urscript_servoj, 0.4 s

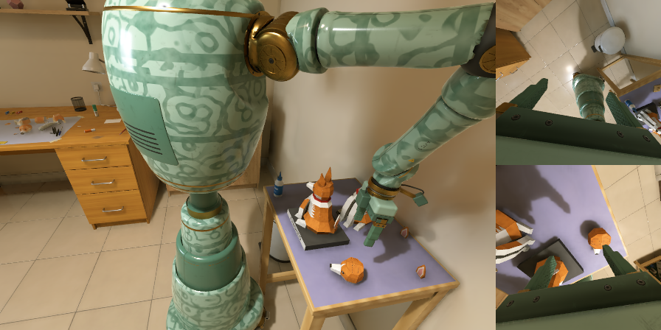R joints 23 102 -86 119 76 -37 101, 124 -490 129, -8 4 -100, -89 -46 5, 88. L joints 65 41 -50 103 136 -151 113, 454 242 365, 0 0 -100, 0 -100 0, 110. Torso joints 481. Base. Camera -434 -483 606, 70 48 -53, 58 -81 3
servoj([0.4057, 1.7749, -1.5072, 2.0686, 1.3288, -0.6502, 1.7682]) # right
rq_move(51) # right
servoj([1.1342, 0.7200, -0.8782, 1.7894, 2.3724, -2.6309, 1.9747]) # left
rq_move(0) # left
set_torso([0.481])
set_base([0.000, 0.000, 0.0000])

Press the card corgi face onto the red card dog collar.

servoj([0.4730, 1.7345, -1.8392, 2.0243, 0.6335, -0.4090, 2.3961]) # right
servoj([1.1341, 0.7194, -0.8780, 1.7881, 2.3718, -2.6313, 1.9741]) # left
set_base([0.000, 0.000, 0.0002])
